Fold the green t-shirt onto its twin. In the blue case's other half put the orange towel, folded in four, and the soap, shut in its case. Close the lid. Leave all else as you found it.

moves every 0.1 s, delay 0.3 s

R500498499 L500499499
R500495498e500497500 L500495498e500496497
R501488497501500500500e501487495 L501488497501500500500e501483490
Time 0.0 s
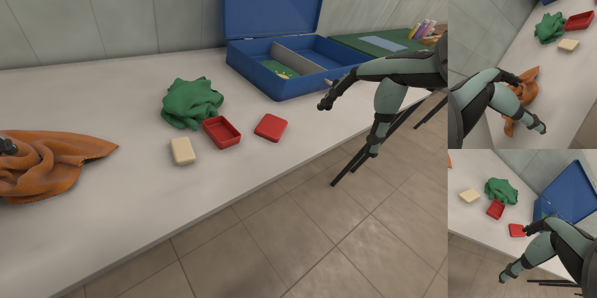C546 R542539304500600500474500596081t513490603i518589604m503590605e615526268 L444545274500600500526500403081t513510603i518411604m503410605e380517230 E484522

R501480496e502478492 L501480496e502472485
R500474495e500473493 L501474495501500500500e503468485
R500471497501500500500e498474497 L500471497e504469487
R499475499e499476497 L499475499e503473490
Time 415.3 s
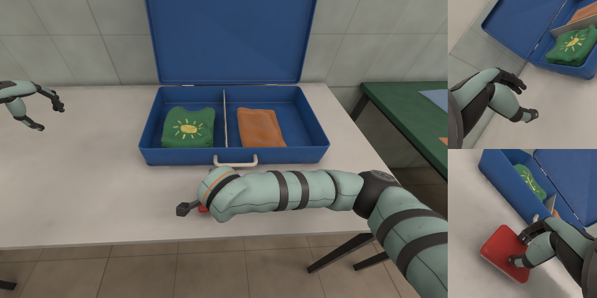C548 R491616314499600500492500600036t513515605i518565605m503564605e567583295 L397572337502598517472517406044t512489604i518433605m503432605e364535238 E497536

R501494498500499500500t499498500i500503501m500504500
R501492499500496500500t499493500i500508500m500509500
R501490499500492500500i500509500m500509500
R501488499500487500500
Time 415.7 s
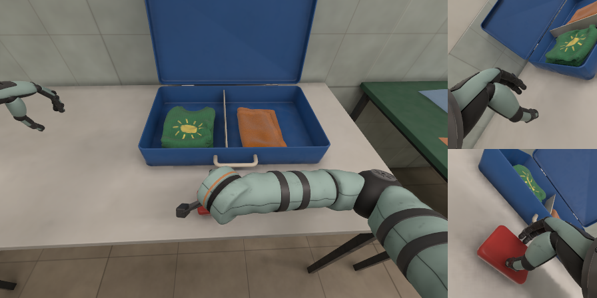C548 R491615313499600501492499600044t514510605i517567605m503566605e567583296 L397572337502598517472517406044t512489604i518433605m503432605e364535238 E497536

R501487499500483500500
R501486499500482500500
R501487499500483500500
R501490499500486500500
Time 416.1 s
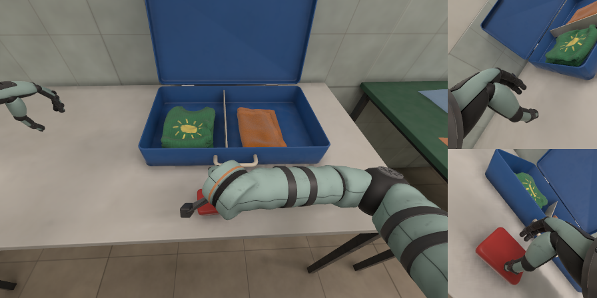C548 R491611313500600500477500597059t513504605i517575606m503575605e571580296 L397572337502598517472517406044t512489604i518433605m503432605e364535238 E497536

R501493499500491500500
R501496499500496500500
hold
hold
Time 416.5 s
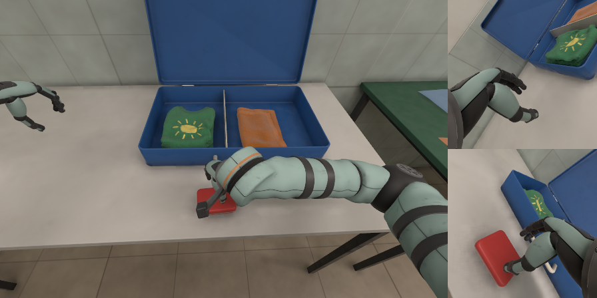C548 R491606313500600501454500589060t513503605i517576606m503575605e575578295 L397572337502598517472517406044t512489604i518433605m503432605e364535238 E497536

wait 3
R501500499
hold
hold
R501498499500499500500t500499500i500501500m500502500
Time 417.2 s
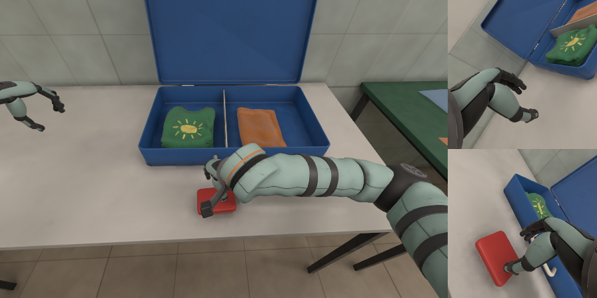C548 R491606313500600500453500588060t513503605i517576606m503575605e576578295 L397572337502598517472517406044t512489604i518433605m503432605e364535238 E497536

R501499499500497500500t500493500i500507500m500507500
R501499499500494500500t500488499i500509500m500512500
R501499498500491500500t500488498i500509499m500512500
R501499498500489500500i500507499
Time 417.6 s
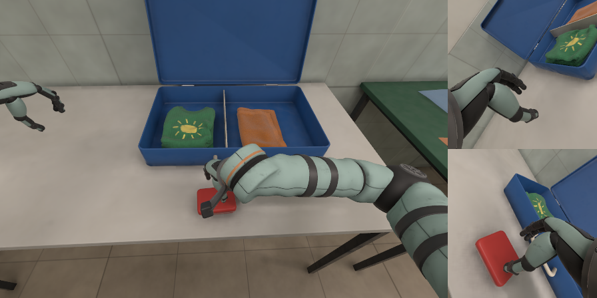C548 R491606313500600500452500587061t513503605i517576606m503576605e576579295 L397572337502598517472517406044t512489604i518433605m503432605e364535238 E497536

R501499499500487500500t500496499
R501500499500486501500
R501500498500485501500
R501500498500484500500
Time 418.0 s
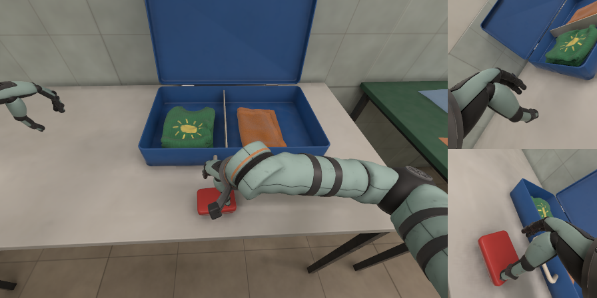C548 R491606312501600500439500579081t513491603i518588605m503589605e579579294 L397572337502598517472517406044t512489604i518433605m503432605e364535238 E497536

R500500499500484500500
R501500499500483500500
R501500498500482500500
R501500498500482500500
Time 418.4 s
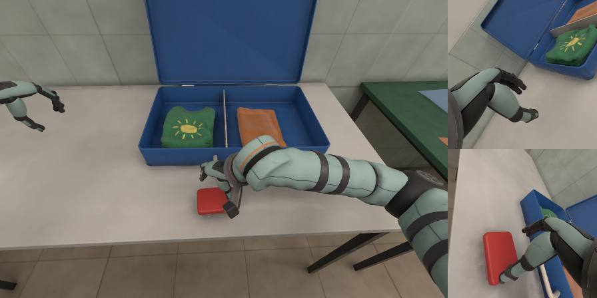C548 R491607312500600500422500563081t512489603i518587605m503589605e582580292 L397572337502598517472517406044t512489604i518433605m503432605e364535238 E497536

R501500498500482500500
R501500498500483500500
R501500498500483500500
R501500499500483500500
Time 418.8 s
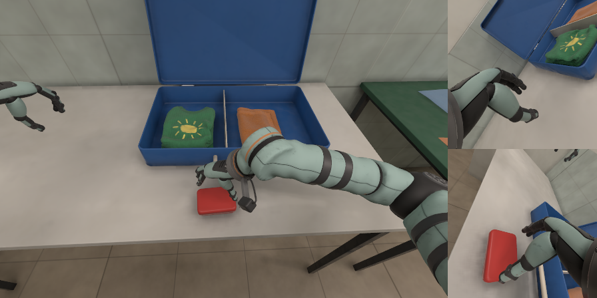C548 R491608312500600500408500539081t512489603i518587605m503589605e584579292 L397572337502598517472517406044t512489604i518433605m503432605e364535238 E497536

R500500499500485500500
R500500498500486500500
R501500498500487500500
R501500499500489500500
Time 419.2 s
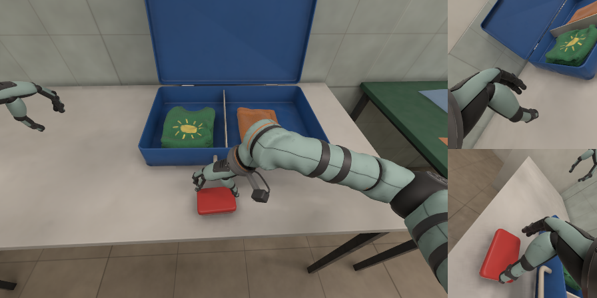C548 R491608312500600500401500514081t512489603i518587605m503589605e583579292 L397572337502598517472517406044t512489604i518433605m503432605e364535238 E497536

R501499499500491500500
R501499499500492500500
R501499498500494500500
R501499499500497500500
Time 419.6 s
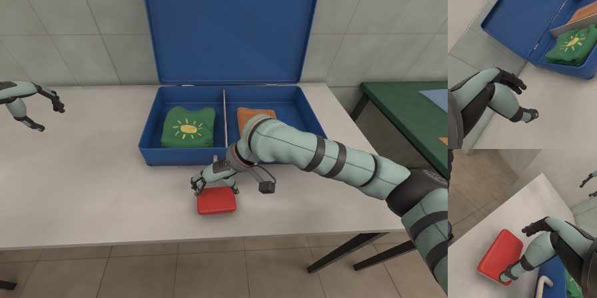C548 R491609311500600500400500495081t512489603i518587605m503589605e582578293 L397572337502598517472517406044t512489604i518433605m503432605e364535238 E497536

hold
hold
hold
Ri500503499
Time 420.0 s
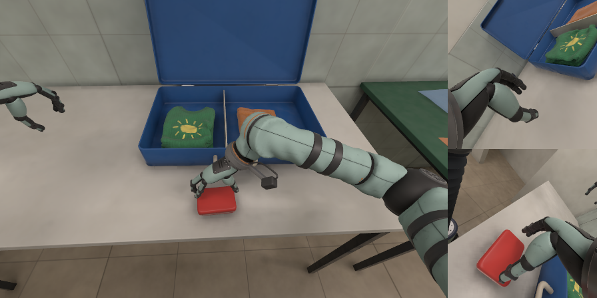C548 R491609311500600500401500488081t512489603i518587605m503589605e581578293 L397572337502598517472517406044t512489604i518433605m503432605e364535238 E497536

Rt500495498i500509496m500504498
Rt500488494i500513493m500511494
Rt499484490i500517489m500517489
Rt498485489i500517488m501517488
Rt500489491m501512491
Rt501494494i500507493
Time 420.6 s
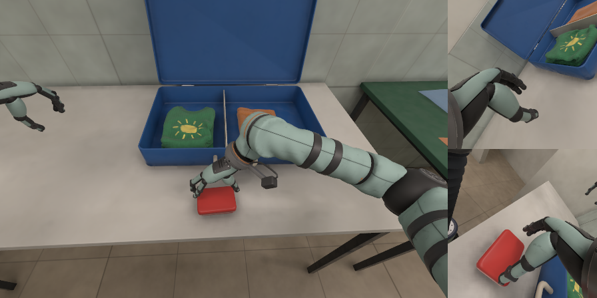C548 R491609311500600500401500488081t512480599i517597601m503598600e581578293 L397572337502598517472517406044t512489604i518433605m503432605e364535238 E497536

Rm500503498
hold
R501500499t500504504i500495504m500495504
R501503499i500496504
